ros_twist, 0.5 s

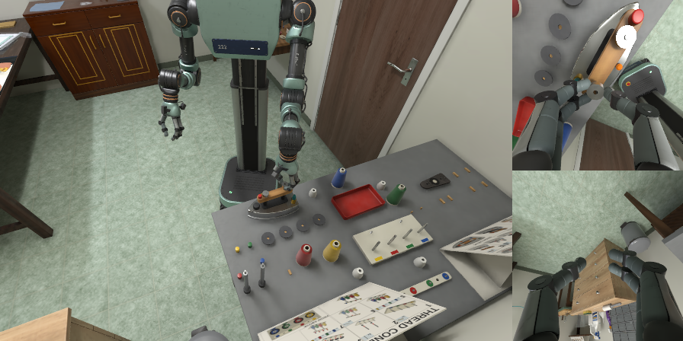R 390 -278 188, 39 -11 -91, 36 93 5, 32, tips 0 -25 145, 12 24 147, -12 24 147. L 568 230 151, 0 0 -100, -57 -82 0, 15, tips 0 16 145, 12 -18 146, -12 -16 146. Base. Camera 1189 199 942, -65 -8 -76, -12 99 0

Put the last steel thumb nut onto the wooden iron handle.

right_twist: {linear: {x: 0.000, y: 0.000, z: 0.000}, angular: {x: 0.00, y: 0.00, z: 0.00}}
right_gripper: {position: 0.032}
right_thumb: {thumb_x: 0.000, thumb_y: 0.000, thumb_z: 0.000}
right_index: {index_x: 0.000, index_y: 0.000, index_z: 0.000}
right_middle: {middle_x: 0.000, middle_y: 0.000, middle_z: 0.000}
left_twist: {linear: {x: -0.002, y: -0.001, z: -0.024}, angular: {x: 0.00, y: 0.00, z: 0.00}}
left_gripper: {position: 0.001}
left_thumb: {thumb_x: 0.000, thumb_y: 0.000, thumb_z: 0.000}
left_index: {index_x: 0.000, index_y: 0.000, index_z: 0.000}
left_middle: {middle_x: 0.000, middle_y: 0.000, middle_z: 0.000}
cmd_vel: {linear: {x: 0.000, y: 0.000}, angular: {z: 0.000}}
